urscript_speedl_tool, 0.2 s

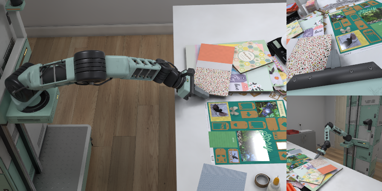R 183 1196 1157, 82 57 -7, -9 0 -100, 0. Camera 1220, -4 71 70, 100 6 0

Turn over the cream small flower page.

speedl(in_tool([0.005, -0.020, -0.004, 0.00, 0.00, 0.00]), a=5)
rq_move(255)
